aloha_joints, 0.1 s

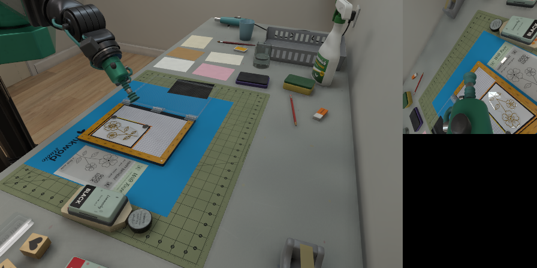R joints 66 87 17 22 0 -39 -156, 324 -601 152, 31 -67 -67, -94 -13 -31, 40. Torso joints 561. Camera 260 -1104 452, 31 71 -63, 92 -39 1
[1.144, 1.515, 0.017, 0.022, 0.007, -0.681, -2.722, 1.00, 0.561]

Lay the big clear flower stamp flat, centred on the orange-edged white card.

done
